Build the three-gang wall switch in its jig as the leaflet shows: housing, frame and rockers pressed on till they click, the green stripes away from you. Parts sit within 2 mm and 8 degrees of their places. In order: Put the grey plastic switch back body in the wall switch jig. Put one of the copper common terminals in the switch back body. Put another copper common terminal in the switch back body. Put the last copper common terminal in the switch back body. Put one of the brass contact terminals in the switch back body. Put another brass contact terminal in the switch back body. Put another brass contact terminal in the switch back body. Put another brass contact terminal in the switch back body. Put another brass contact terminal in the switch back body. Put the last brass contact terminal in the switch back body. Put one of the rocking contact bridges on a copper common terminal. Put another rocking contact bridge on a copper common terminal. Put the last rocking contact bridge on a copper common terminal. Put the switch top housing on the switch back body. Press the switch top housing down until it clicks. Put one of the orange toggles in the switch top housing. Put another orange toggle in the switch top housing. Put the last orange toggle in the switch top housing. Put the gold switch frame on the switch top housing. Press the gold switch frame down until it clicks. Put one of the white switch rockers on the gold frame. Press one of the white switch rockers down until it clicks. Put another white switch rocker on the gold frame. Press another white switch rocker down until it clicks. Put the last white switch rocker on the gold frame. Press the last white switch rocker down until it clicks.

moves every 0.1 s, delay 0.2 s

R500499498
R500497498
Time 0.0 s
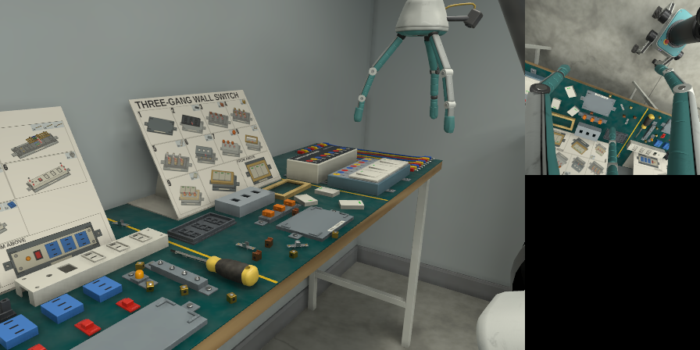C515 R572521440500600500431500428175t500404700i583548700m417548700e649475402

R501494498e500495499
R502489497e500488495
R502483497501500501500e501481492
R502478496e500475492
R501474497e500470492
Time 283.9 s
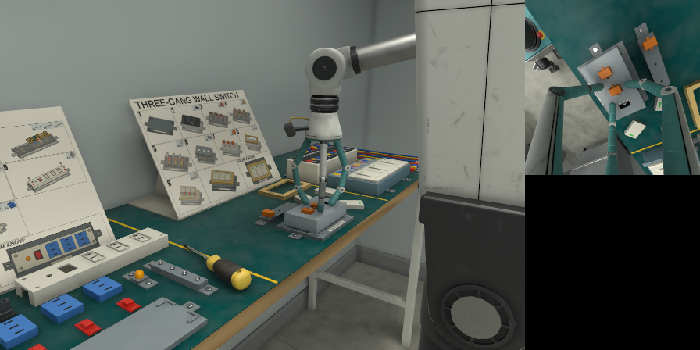C515 R536572467500600500509500600050t500473699i531518699m473515699e620474455

Ri502502500m502499500
R500494499i501501500m501500500
R500489499i494496500m503499500
R500488498t500502499i497498499m503499499
R500492498t500507498i492495499m508495498
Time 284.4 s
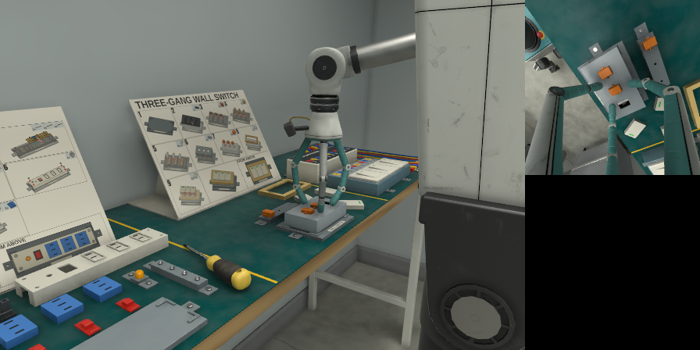C515 R536570467500600500509500600052t500471700i533519700m473515700e620474455

Rt500500499i498499500m501499500
Rt500498501i497498501
Rt500496501i498499501
hold
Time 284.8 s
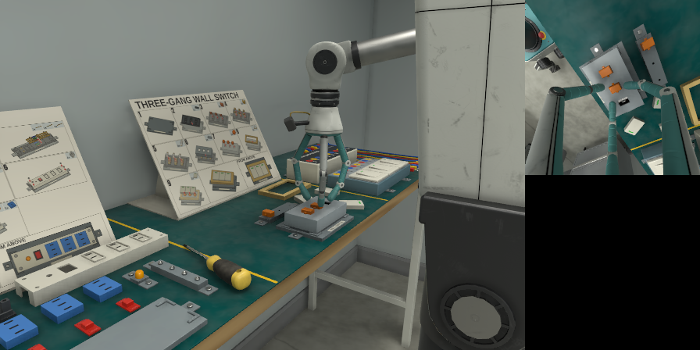C515 R536569467500600500509500600044t500473699i527516699m477513699e621473455

Ri498499500
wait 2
R498492499t500501500i498499500m501499500
R495487500t500505499i493496498m507496498
R484484502t500502500i498499500m502499500
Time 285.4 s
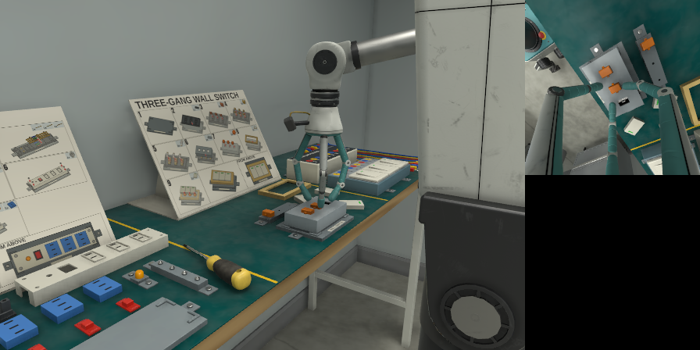C515 R536569467500600500509500600044t500472699i525514700m476514699e621473455

R472487504t500503499i496498499m503498499
R457491507500501500500t500499501i502501501m497502501
R448496509
R447500509
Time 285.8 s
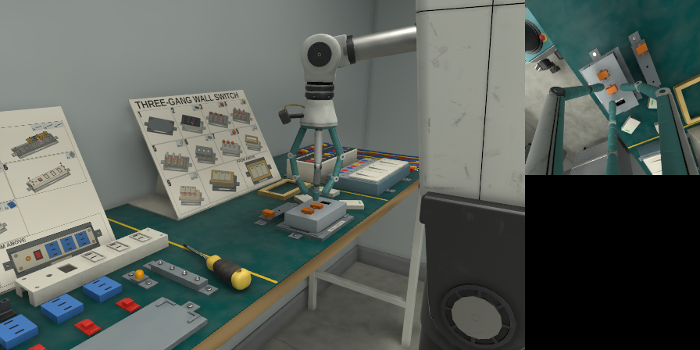C515 R530565468500600500509500600035t500476699i520512699m480511699e615478457

R452504508501501500500
R464510505
R476515503
R488517501
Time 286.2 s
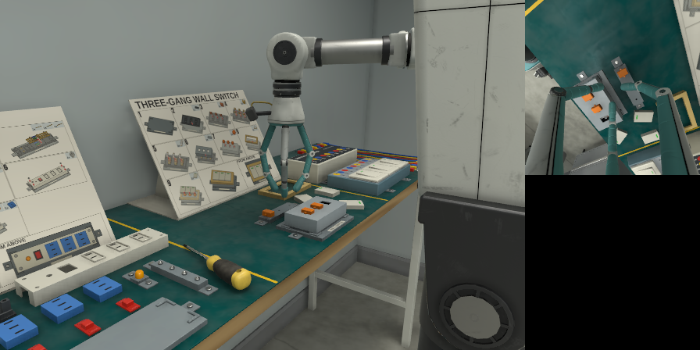C515 R513565472500600500510500599039t500474700i522513699m477513699e599489460

R495515500
R500509499
hold
hold
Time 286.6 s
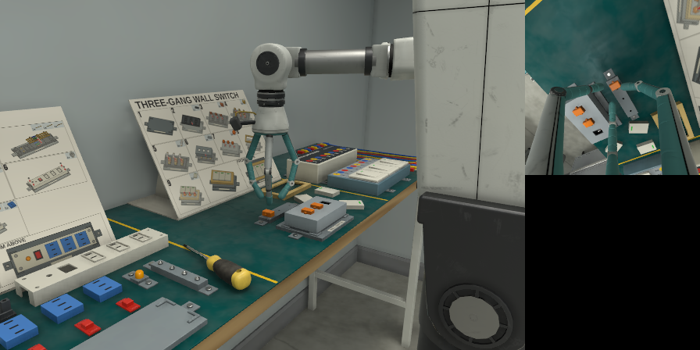C515 R508571473500600500510500599039t500474700i522513700m477513699e596492460

R500499499
R500499499500501500500
hold
hold
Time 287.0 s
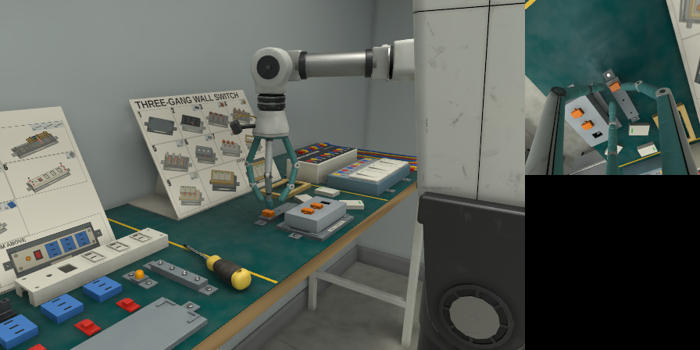C515 R508572473500600500511500599039t500474700i522513700m477513699e596492460

hold
R500507498
R500515499
R501519499
R500516499
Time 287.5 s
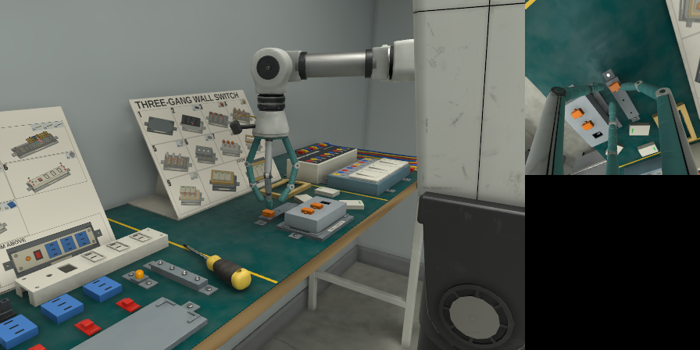C515 R508573473500600500511500599039t500474700i522513700m477513699e596493459

R501510499
hold
hold
hold
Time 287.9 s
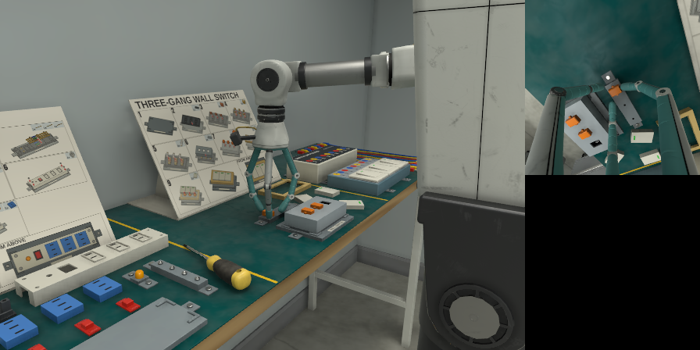C515 R508578473500600500511500599039t500474700i522513700m477513699e596494459

hold
R500498498t500506500i496497500m504498500
hold
Rt500506500i496498500m504498500
Rt500506500i500500499m504498500
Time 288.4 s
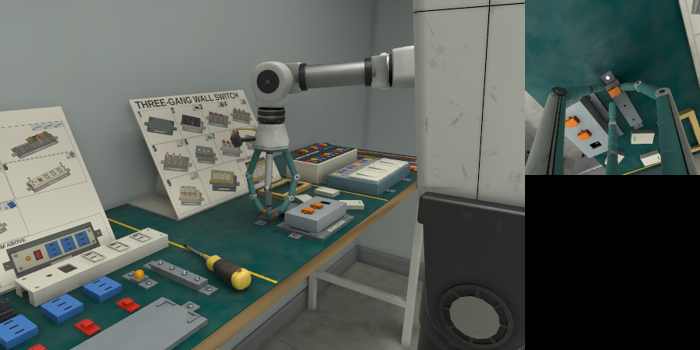C515 R508578473500600500511500599032t500479700i520511700m480512699e596494459

Rt500506500i500500499m504498501
Rt500506500m504498500
Rt500506500i501500500m504497500
Rt500506500m505497500
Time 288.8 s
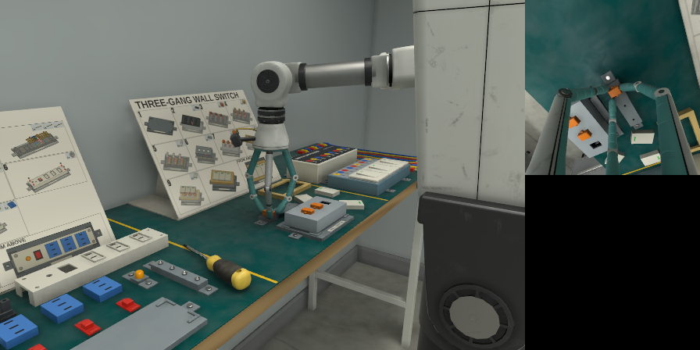C515 R508578473500600500511500599024t500486700i520511699m485509700e596494459

Rt500502499i498499500m502498499
Rt500505497i492496498m507495497
Rt500508496i488494497m511492495
Ri490495497
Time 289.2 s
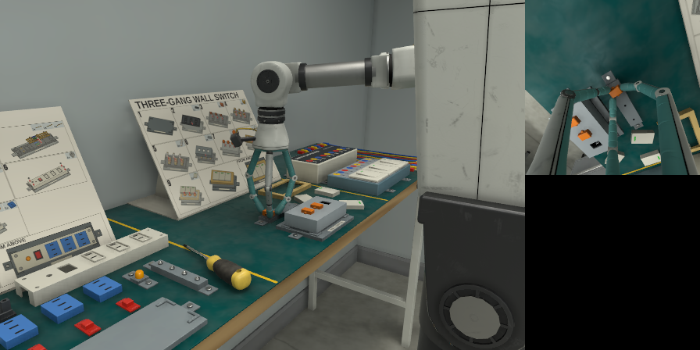C515 R508578473500600500511500599021t500488699i520511699m486509700e596494459

hold
hold
R500489499
R500479499
R502467499
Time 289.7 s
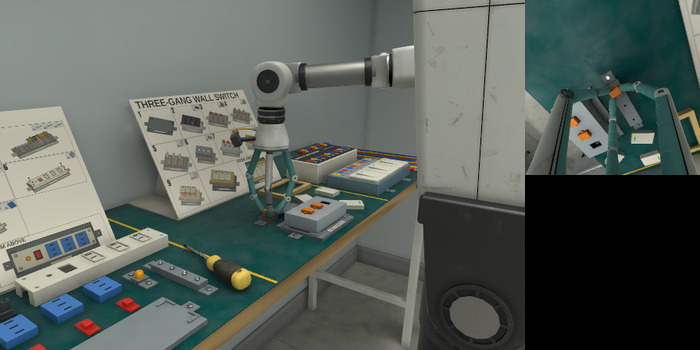C515 R508578473500600500511500599020t500489699i519511699m486509699e596494459

R505463498
R511464499
R518469499
R528478500
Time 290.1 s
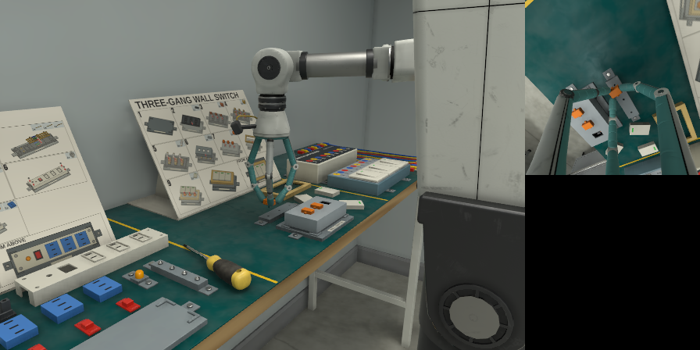C515 R509568473500600500511500599020t500489699i519511699m486509699e598490460

R536486500499500500500
R546493501
R553497501
R555500501
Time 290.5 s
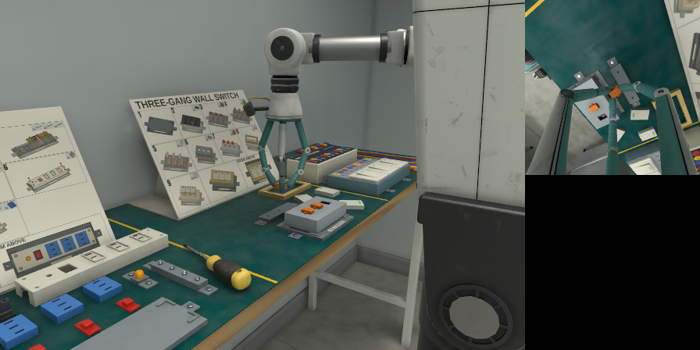C515 R519562473500600500511500599020t500489699i519511699m486509699e608483459

R550504500
R537510500
R525516500
R513518499
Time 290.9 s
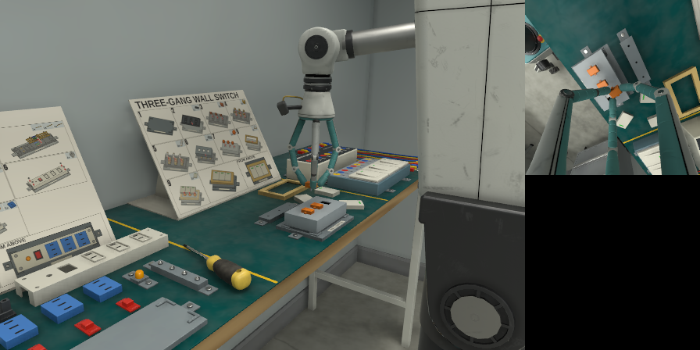C515 R536562474500600500511500599020t500489699i519511699m486509699e622471454

R506517499
R501510499
Rt500506498i490496497m510492496
R500500498
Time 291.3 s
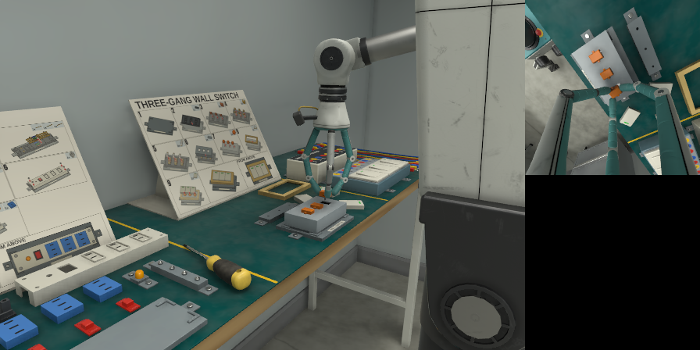C515 R541569474500600500511500599020t500489699i519511699m486509699e624470453

R500499498
hold
hold
hold
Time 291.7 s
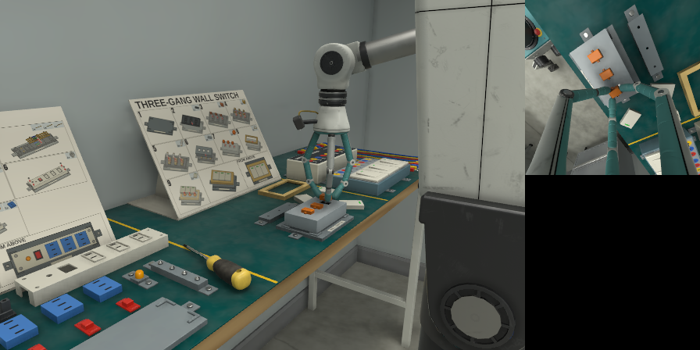C515 R541569474500600500511500599020t500489699i518511699m486508699e623470453

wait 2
R500499499500502500500
R500500500501505500500
R500501500501506500500
R500502500
R500503499500502500500
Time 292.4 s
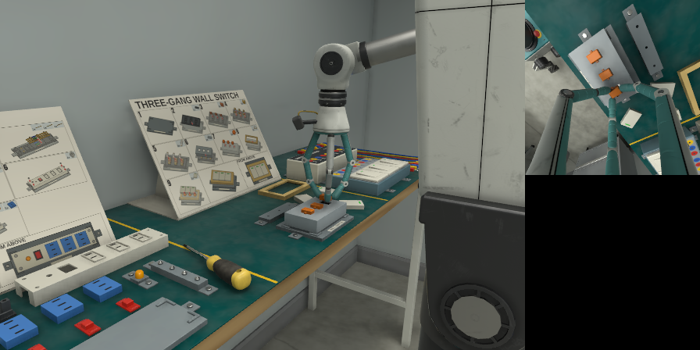C515 R541570474500600500515500599020t500489699i518511699m486508699e623470453

R500504499
R500504499i491495497m511493495
R500504499
hold
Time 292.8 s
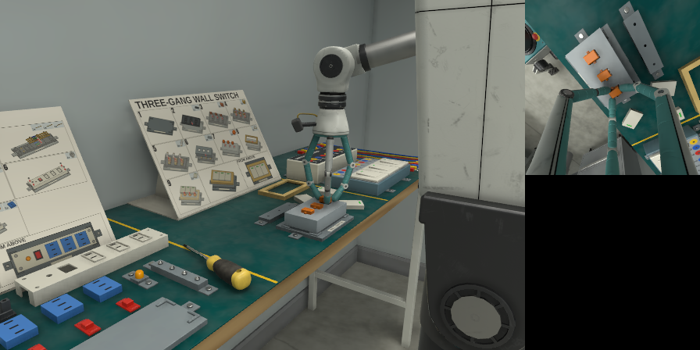C515 R541571475500600500517500599020t500489699i519511699m486508699e623471454

R500502498
R500499499
hold
Rm511494496
R500499498
hold
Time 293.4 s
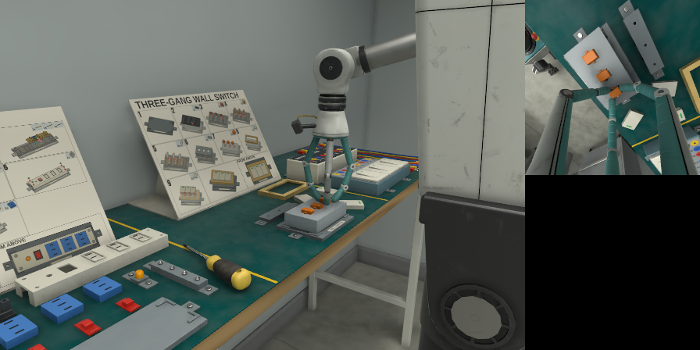C515 R541572475500600500517500599020t500489699i518511699m486508699e623471454

hold
Rt500505499i494496498m508496498
Rt500501500i498499500m502499500
Rt500499500i501500500m499500500
Rt500498500i501501500m499500500
Rt500498500i502501500m498501500
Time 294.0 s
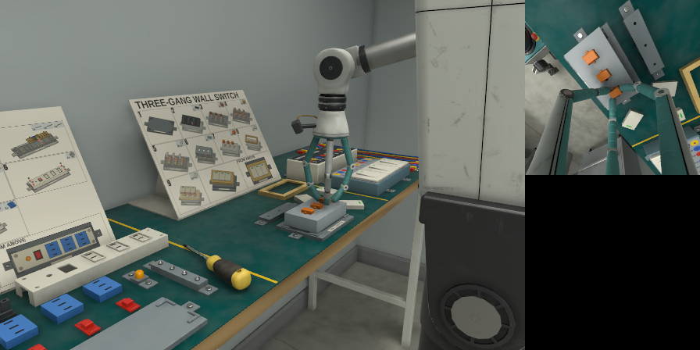C515 R541572475500600500517500599022t500488699i519512699m485509699e623471454

Rt500497500i502501500m498501500
Rt500491500i506503500m494504500
Rt500484500i510505500m490506500
Rt500484500i511506500m489506500
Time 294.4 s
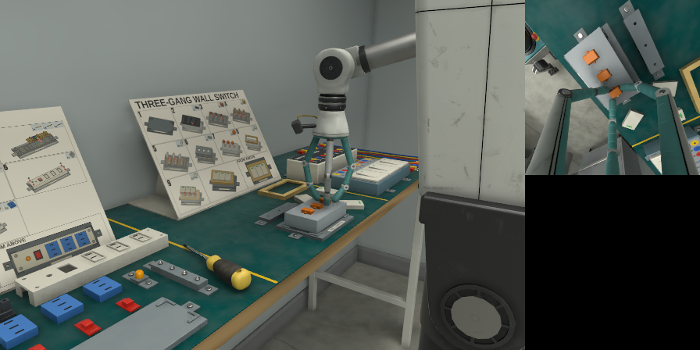C515 R541572475500600500517500599028t500484699i522513699m483510699e623471454

Rt500488500i509505500m491505500
Rt500497501i500500501m498501501
Rt500503501m502499501
R500497499i492495501
